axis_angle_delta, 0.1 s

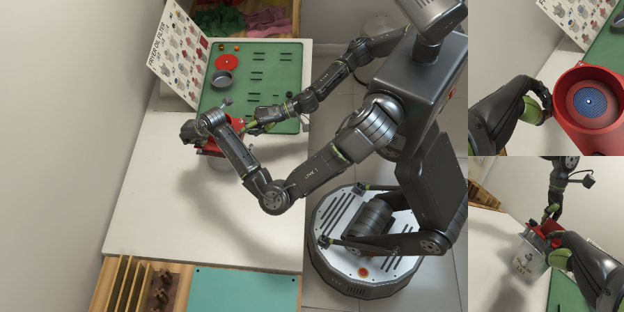R 443 211 875, 39 43 -82, 56 60 58, 0, tips 33 78 94, 28 110 121, 6 40 64, -10 38 58, -22 38 55. L 556 367 923, -1 0 -100, -100 -6 1, 19, tips 15 -33 123, 24 -67 125, 6 -67 124, -10 -41 60, -21 -40 55. Base. Camera -161 921 2087, 41 -40 -82, -79 -61 -9

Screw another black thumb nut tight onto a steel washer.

right position: 0.0 -0.1 -0.4; rotation: -0.83 0.56 -0.03 0.7; thumb: 0.1 0.0 0.0; index: 0.0 -0.8 0.2; middle: 0.0 -0.1 0.0; ring: 0.0 0.0 0.1; little: 0.0 0.0 0.0
left position: 0.0 0.0 0.0; rotation: -0.02 0.01 -1.00 26.0; gripper: 0.4; thumb: 0.1 -2.3 -0.9; index: -0.2 1.3 -0.5; middle: -0.1 1.2 -0.5; ring: 0.0 -0.1 -0.3; little: 0.0 0.0 -0.2
base: 0.0 0.0 0.0
